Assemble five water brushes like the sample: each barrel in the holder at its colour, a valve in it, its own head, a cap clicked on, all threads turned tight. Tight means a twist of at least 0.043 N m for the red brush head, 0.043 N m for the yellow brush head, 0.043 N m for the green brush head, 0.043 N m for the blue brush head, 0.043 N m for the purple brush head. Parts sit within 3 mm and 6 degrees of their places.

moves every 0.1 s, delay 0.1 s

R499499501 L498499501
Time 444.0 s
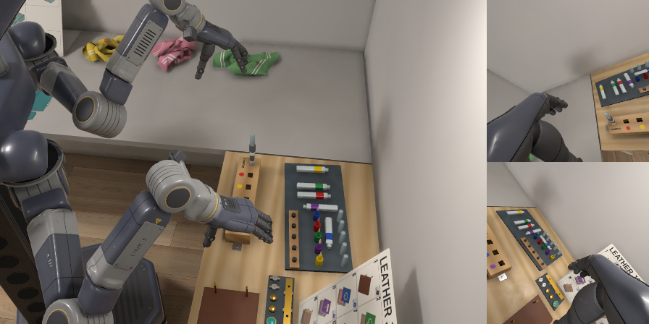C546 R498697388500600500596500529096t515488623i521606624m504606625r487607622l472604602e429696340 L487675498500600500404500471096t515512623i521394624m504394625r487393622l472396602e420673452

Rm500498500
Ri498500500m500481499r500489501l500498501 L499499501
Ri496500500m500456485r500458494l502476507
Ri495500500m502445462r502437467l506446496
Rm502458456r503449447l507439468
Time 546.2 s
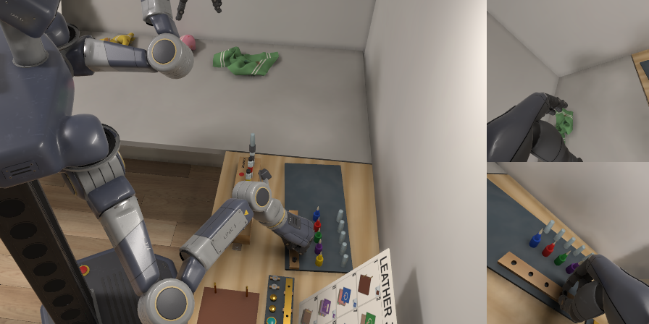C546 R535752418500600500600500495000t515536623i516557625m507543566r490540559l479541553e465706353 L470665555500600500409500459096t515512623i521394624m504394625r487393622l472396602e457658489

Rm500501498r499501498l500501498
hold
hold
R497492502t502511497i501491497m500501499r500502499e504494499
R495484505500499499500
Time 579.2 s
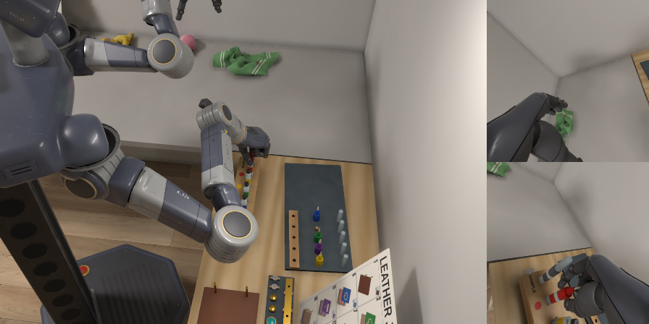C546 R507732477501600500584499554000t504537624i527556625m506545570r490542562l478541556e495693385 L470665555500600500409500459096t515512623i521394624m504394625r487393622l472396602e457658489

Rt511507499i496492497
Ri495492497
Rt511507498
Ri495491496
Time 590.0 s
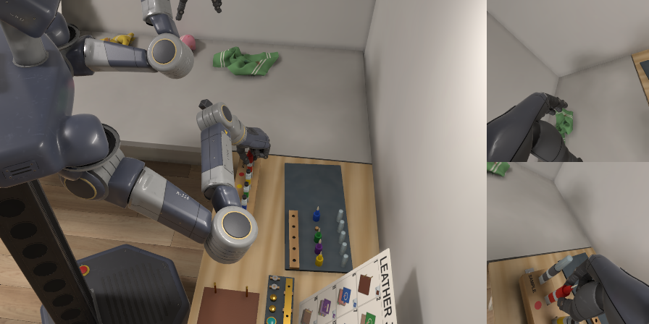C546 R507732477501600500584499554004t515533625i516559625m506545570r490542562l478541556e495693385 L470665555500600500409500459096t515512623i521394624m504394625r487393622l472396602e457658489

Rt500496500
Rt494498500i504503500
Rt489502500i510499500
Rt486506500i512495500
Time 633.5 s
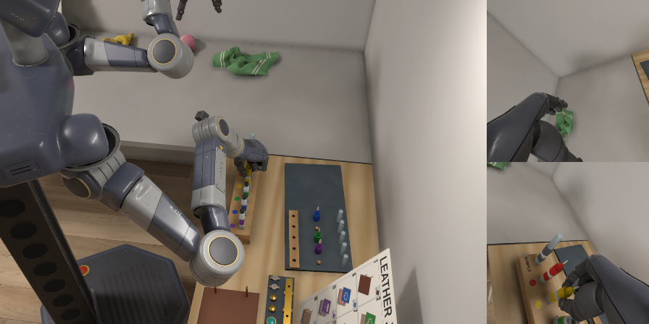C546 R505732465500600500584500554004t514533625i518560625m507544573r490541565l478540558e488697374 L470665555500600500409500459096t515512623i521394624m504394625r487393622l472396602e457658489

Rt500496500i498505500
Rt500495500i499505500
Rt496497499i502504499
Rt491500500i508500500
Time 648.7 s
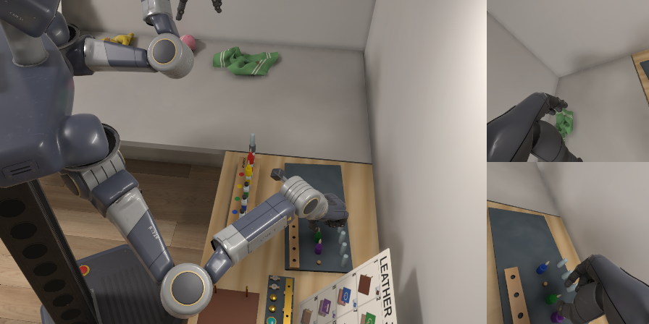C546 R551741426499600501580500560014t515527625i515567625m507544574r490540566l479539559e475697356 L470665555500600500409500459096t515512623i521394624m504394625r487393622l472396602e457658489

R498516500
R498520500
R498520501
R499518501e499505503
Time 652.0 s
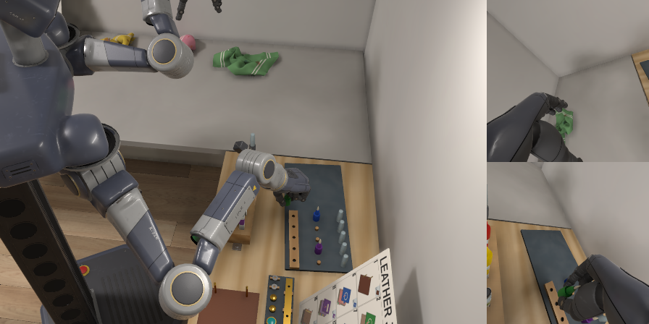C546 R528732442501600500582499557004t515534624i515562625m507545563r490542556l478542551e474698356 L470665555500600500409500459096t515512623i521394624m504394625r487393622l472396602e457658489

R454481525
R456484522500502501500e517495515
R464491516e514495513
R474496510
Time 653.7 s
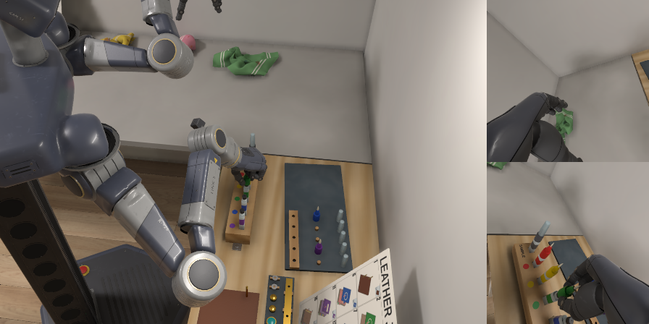C546 R504728453500600500584500554004t515534624i515562625m507545563r490542556l478542551e480698363 L470665555500600500409500459096t515512623i521394624m504394625r487393622l472396602e457658489

R499505501
R499505500
R499505500
R499504500
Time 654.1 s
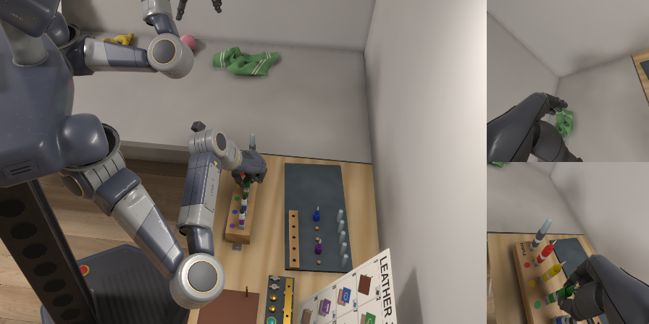C546 R504731454500600500584500554004t515534624i515562625m507545563r490542556l478542551e479699363 L470665555500600500409500459096t515512623i521394624m504394625r487393622l472396602e457658489

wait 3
Rt501507498i501493498m500500501r500500501l500500501
Rt500496500i500504500m500500502r500499502
Rt499495500i501505500m500500503r500499503l500499502
Rt495497500i505503500m500500503
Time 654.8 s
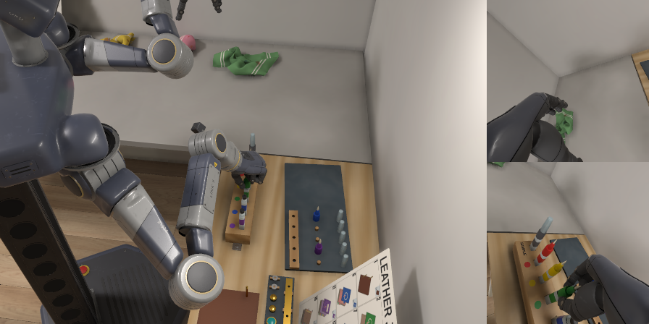C546 R504732454500600500584500554005t515533624i515562625m507545564r490542557l478542552e479700362 L470665555500600500409500459096t515512623i521394624m504394625r487393622l472396602e457658489

Rt490501500i510499500r500500502l501499502
Rt488505500i512495500m500500502
Rt491507500i508494500r500500502l501500502
Rt499508500i502492499m500500502
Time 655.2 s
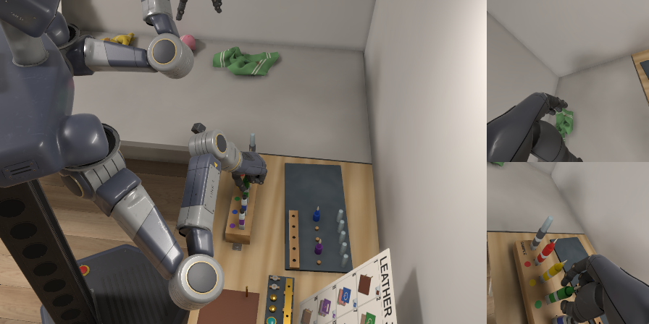C546 R504732454500600500584500554007t506532625i525563625m507545567r490541560l478540554e479700362 L470665555500600500409500459096t515512623i521394624m504394625r487393622l472396602e457658489

Rt506511499i496489498
Rt510512498i494488496
Rt511507499i495492497r500500501
Rt510507499
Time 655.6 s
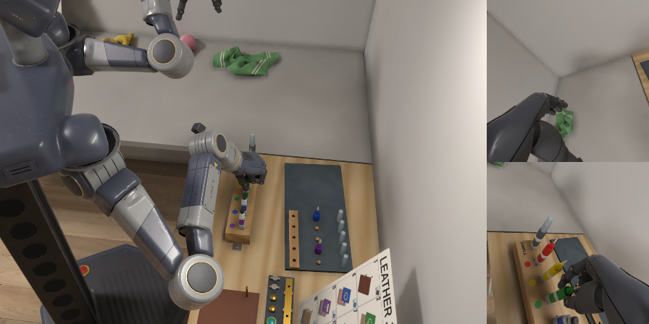C546 R504732454500600500584500554000t505539625i526557625m507545569r490541561l479541555e479700362 L470665555500600500409500459096t515512623i521394624m504394625r487393622l472396602e457658489

Rt510507498i496492497m500500501
Rt510509497i496491496l500500501
Ri495491496
Rt510511496i495490496
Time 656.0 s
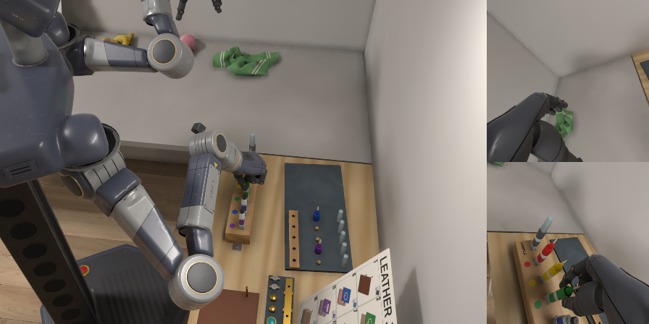C546 R504732454500600500584500554000t508536625i524559625m507545569r490541562l479541555e479700362 L470665555500600500409500459096t515512623i521394624m504394625r487393622l472396602e457658489

Ri495489496
Rt508513495
Rt506514495
Rt501499499i499502500
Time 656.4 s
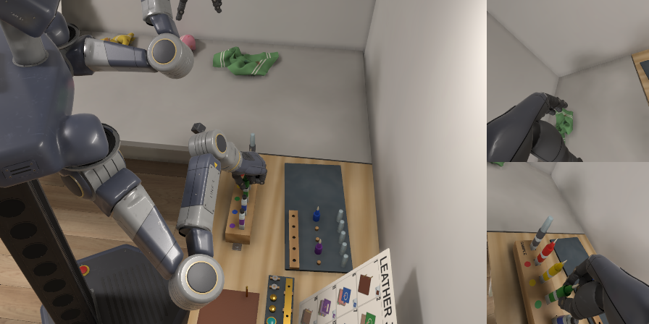C546 R504732454500600500584500554003t515534625i516560625m507545570r490541562l478541556e479700362 L470665555500600500409500459096t515512623i521394624m504394625r487393622l472396602e457658489

Rt500496500i499505500
Rt500496500i499505500
Rt497497500i502504500
Rt491500500i507500500
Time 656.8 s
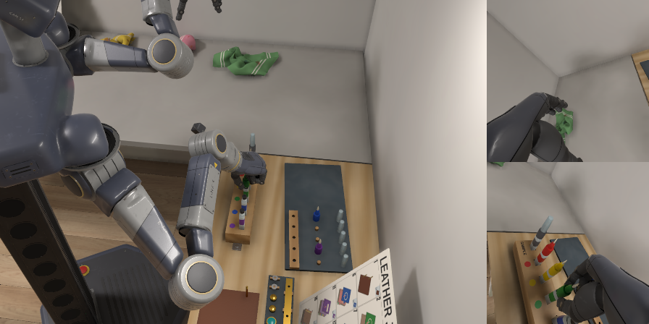C546 R504732454500600500584500554008t516531625i515564625m507545570r490541562l478541556e479700362 L470665555500600500409500459096t515512623i521394624m504394625r487393622l472396602e457658489

Rt487504500i512496500
Rt488506500i512494500
Rt495508500i506493500
Rt503510499i498491498
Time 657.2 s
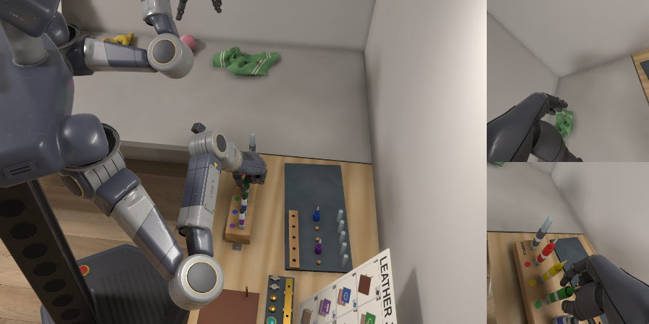C546 R504732454500600500584500554006t504533625i527562625m507545570r490541562l478541556e479700362 L470665555500600500409500459096t515512623i521394624m504394625r487393622l472396602e457658489

Rt509512498i494488496
Rt511508499i494491497
hold
Rt510507498
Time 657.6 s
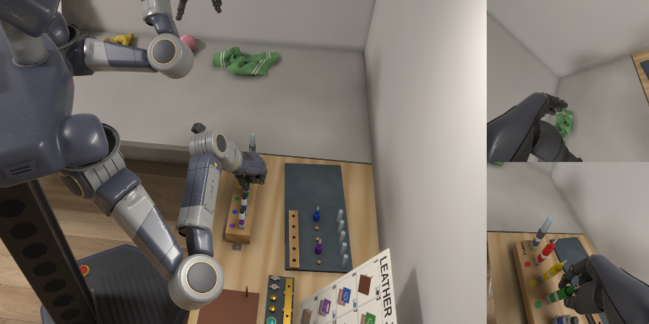C546 R504732454500600500584500554000t505539625i525557625m507545570r490541562l478541556e479700362 L470665555500600500409500459096t515512623i521394624m504394625r487393622l472396602e457658489

Rt510508498i496491497
Rt510509497i496490496
Rt510510496i496490495
Rt509512496i496489496
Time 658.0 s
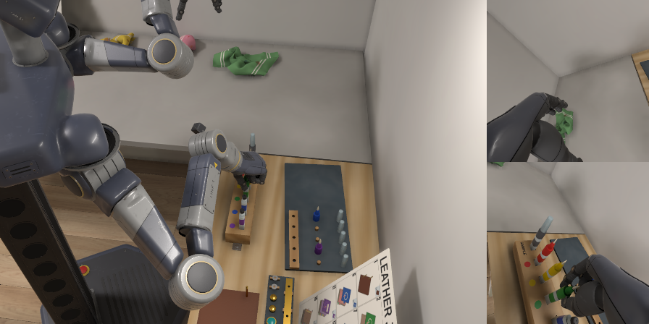C546 R504732454500600500584500554001t509536625i522559626m507545570r490541562l478541556e479700362 L470665555500600500409500459096t515512623i521394624m504394625r487393622l472396602e457658489

hold
Rt507513495
Rt502500499i498501500
Rt502497500i499503500
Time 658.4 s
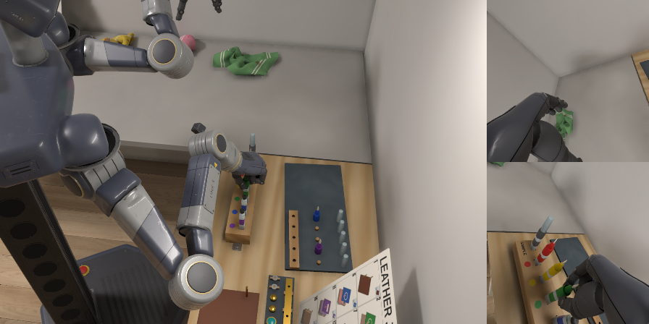C546 R504732454500600500584500554003t515534625i516561626m507545570r490541562l478541556e479700362 L470665555500600500409500459096t515512623i521394624m504394625r487393622l472396602e457658489

Rt501496500i499505500
Rt499497500i500504500
Rt493499500i505502500
Rt488502500i510498500
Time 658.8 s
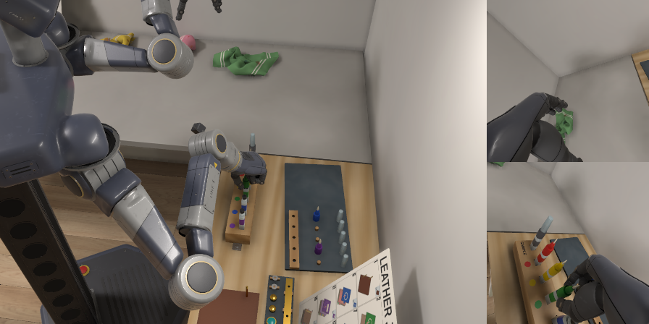C546 R504732454500600500584500554009t516531625i515564626m507545570r490541562l478541556e479700362 L470665555500600500409500459096t515512623i521394624m504394625r487393622l472396602e457658489

Rt487506500i512495500
Rt492507499i508493499
Rt500509499i501492498
Rt508511498i496489497
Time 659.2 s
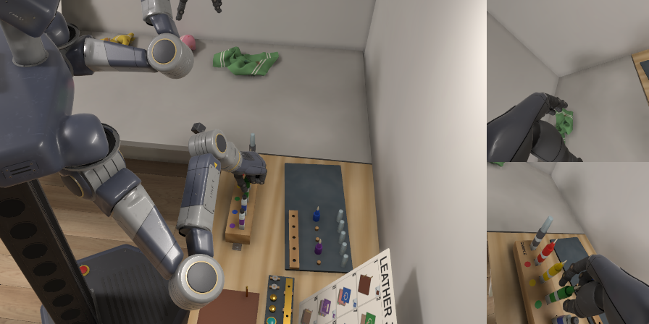C546 R504732454500600500584500554005t503533625i527562626m507545570r490541562l478541556e479700362 L470665555500600500409500459096t515512623i521394624m504394625r487393622l472396602e457658489

Rt510512498i494488496
Rt511507499i496492498
Ri496492497
Ri496492497
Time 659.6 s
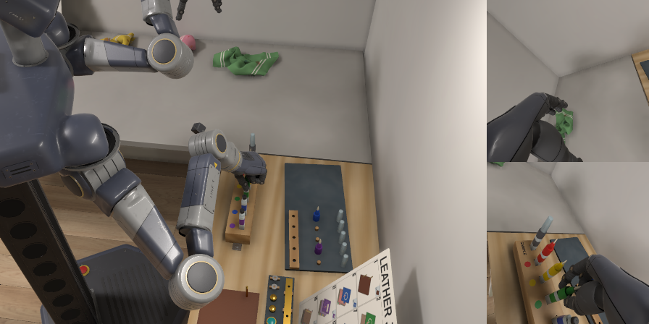C546 R504732454500600500584500554000t505539624i525557625m507545570r490541562l478541556e479700362 L470665555500600500409500459096t515512623i521394624m504394625r487393622l472396602e457658489

Rt510509497i495491496
Rt510510497i495490496
Rt510511496i496490496
Rt510512496i497489496
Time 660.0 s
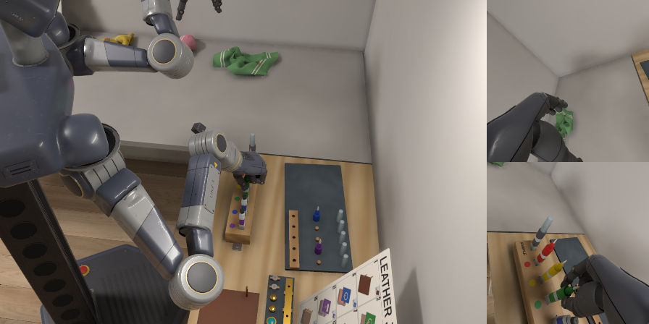C546 R504732454500600500584500554002t509535625i521560625m507545570r490541562l478541556e479700362 L470665555500600500409500459096t515512623i521394624m504394625r487393622l472396602e457658489

hold
Rt507514495
Rt501499499i498502500
Rt500496499i498505500
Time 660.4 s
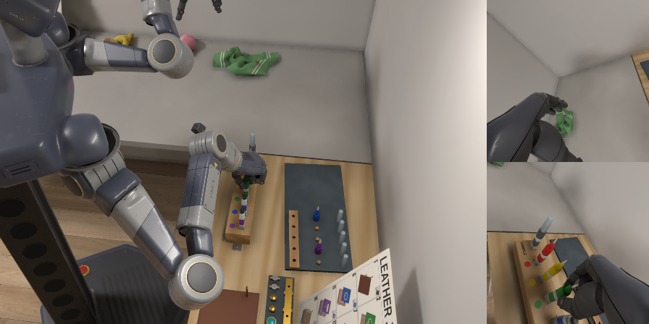C546 R504732454500600500584500554004t516534625i516560625m507545570r490541562l478541556e479700362 L470665555500600500409500459096t515512623i521394624m504394625r487393622l472396602e457658489

Ri499505500
R499500500t495497500i503503500
Rt490500500i509500500
Rt487504500i512496500
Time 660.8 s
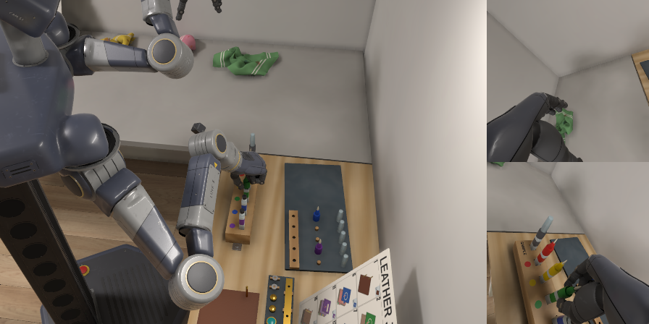C546 R504732454500600500584500554010t515530624i516565625m507545570r490541562l478541556e479700362 L470665555500600500409500459096t515512623i521394624m504394625r487393622l472396602e457658489

Rt489507500i511494500
Rt497508500i504493499
Rt505511499i497490498
Rt510513498i494487496
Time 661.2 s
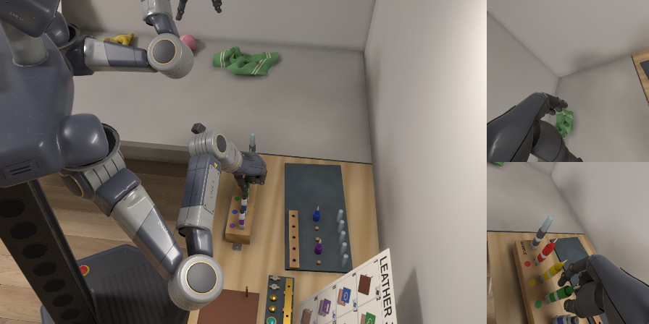C546 R504732453500600500584500554004t502534625i528561625m507545570r490541562l478541556e479700362 L470665555500600500409500459096t515512623i521394624m504394625r487393622l472396602e457658489

Rt511508499i495491497
hold
Ri495492497
Rt510509498
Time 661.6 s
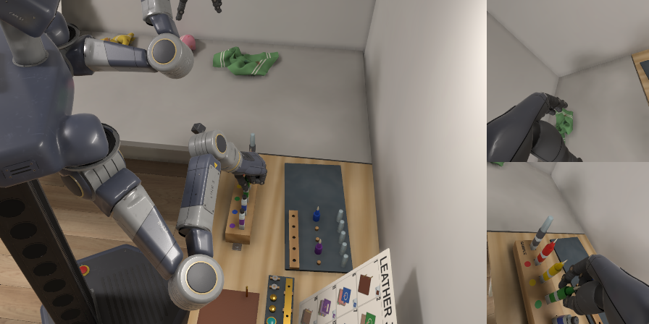C546 R504732453500600500584500554000t506538625i525557625m507545570r490541562l478541556e479700362 L470665555500600500409500459096t515512623i521394624m504394625r487393622l472396602e457658489

Rt510510497i495491496
Rt511511496i496490496
Ri496490496
Rt509513495i497489496
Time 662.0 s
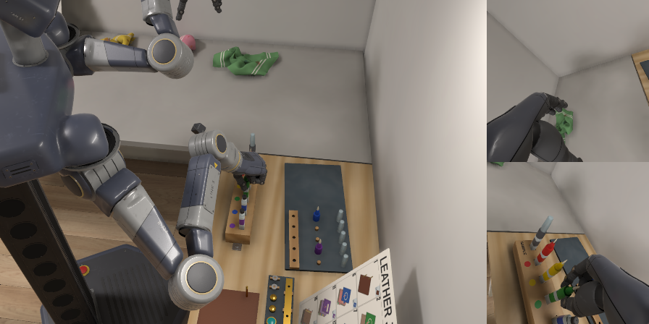C546 R504732453500600500584500554002t510535625i520560625m507545570r490541562l478541556e479700362 L470665555500600500409500459096t515512623i521394624m504394625r487393622l472396602e457658489

hold
Rt502500499i498501500
Rt501497499i499504500
Rt500496500i499505500
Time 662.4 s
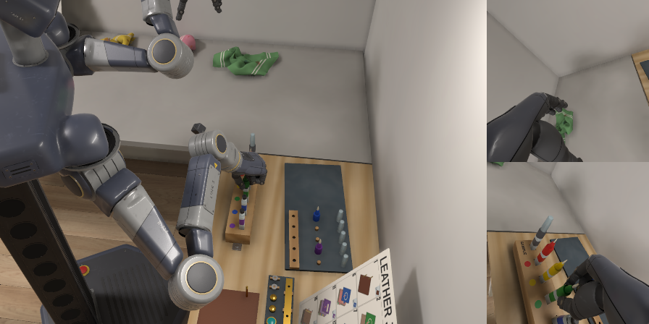C546 R504732453500600500584500554004t516534625i515561625m507545570r490541562l478541556e479700362 L470665555500600500409500459096t515512623i521394624m504394625r487393622l472396602e457658489

Rt498497500i501504500
Rt492499500i506501500
Rt488503500i512497500
Rt487506500i512494500
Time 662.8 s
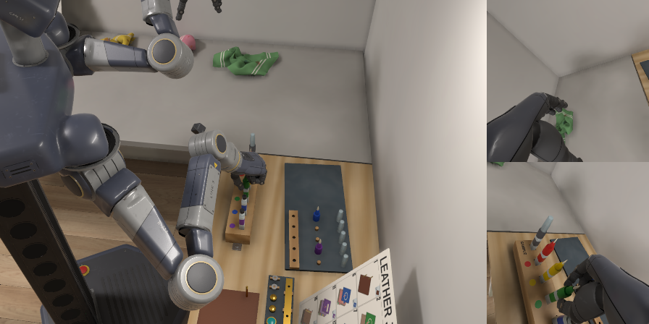C546 R504732453500600500584500554010t513530625i517566625m507545570r490541562l478541556e479700362 L470665555500600500409500459096t515512623i521394624m504394625r487393622l472396602e457658489

Rt493507500i507493500
Rt502510499i500491498
Rt509512499i495488497
Rt510512498i494488496
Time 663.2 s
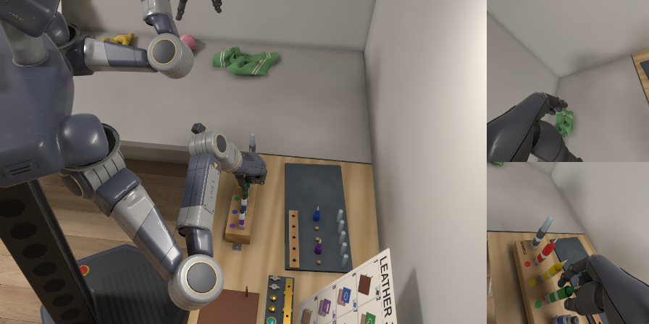C546 R504732453500600500584500554000t503537625i528558625m507545570r490541562l478541556e479700362 L470665555500600500409500459096t515512623i521394624m504394625r487393622l472396602e457658489

Rt510507499i495492497
Rt510506499
Rt510507498i495492496
Rt510508497
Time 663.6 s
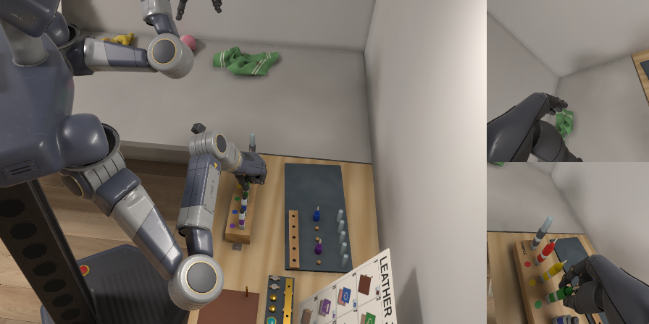C546 R504732454500600500584500554000t506538625i525558625m507545570r490541562l478541556e479700362 L470665555500600500409500459096t515512623i521394624m504394625r487393622l472396602e457658489

Rt510509496i495490496
Rt510511496i496490496
Rt509512496i496489496
Rt508513495
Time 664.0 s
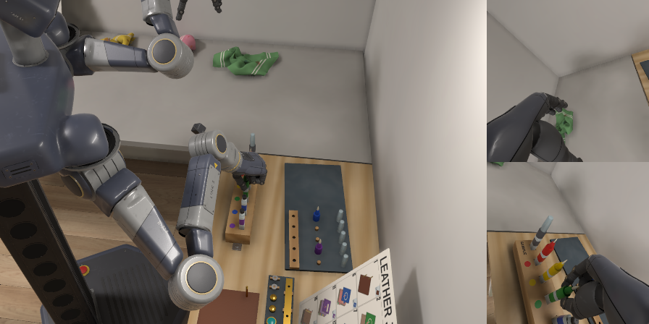C546 R504732453500600500584500554002t511535625i519560625m507545570r490541562l478541556e479700362 L470665555500600500409500459096t515512623i521394624m504394625r487393622l472396602e457658489

hold
Rt501498500i499503501
Rt500495500i499506500
Rt499495500
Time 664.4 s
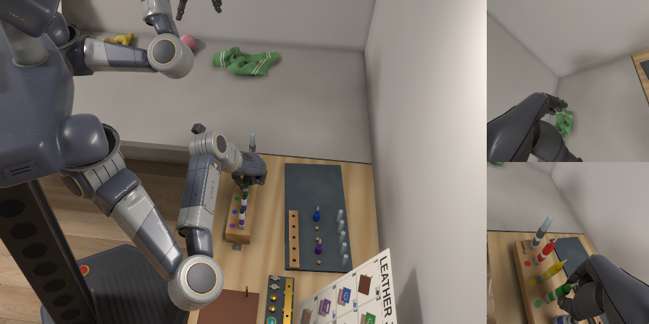C546 R504732453500600500584500554003t516535624i516560625m507545570r490541562l478541556e479700362 L470665555500600500409500459096t515512623i521394624m504394625r487393622l472396602e457658489

R498500501t495497500i504504500
Rt490501500i510499500
Rt487505500i513495500
R499499500t490507500i509493500
